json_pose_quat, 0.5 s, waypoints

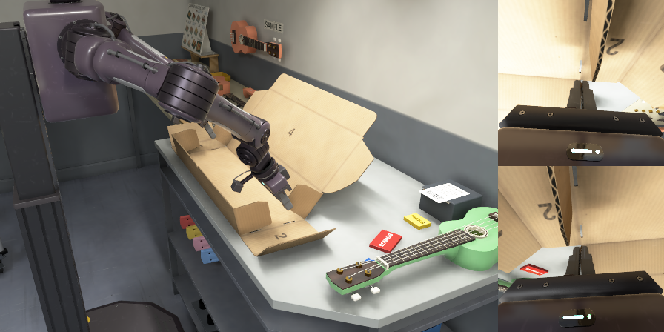R 512 -310 65, 48 -1 -88, 2 100 0, 3. L 517 309 63, 48 0 -88, 1 100 0, 3. Base. Camera -23 -1274 683, 37 83 -41, 91 -41 -2
{"right": {"position": [0.512, -0.310, 0.065], "rotation": [0.249, 0.007, 0.969, -0.003], "gripper": 0.003}, "left": {"position": [0.517, 0.309, 0.063], "rotation": [0.245, 0.003, 0.969, 0.001], "gripper": 0.003}, "base": [0.000, 0.000, 0.000]}

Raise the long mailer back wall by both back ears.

{"right": {"position": [0.490, -0.309, 0.032], "rotation": [0.111, 0.008, 0.994, 0.001], "gripper": 0.004}, "left": {"position": [0.496, 0.309, 0.032], "rotation": [0.108, 0.004, 0.994, 0.000], "gripper": 0.018}}
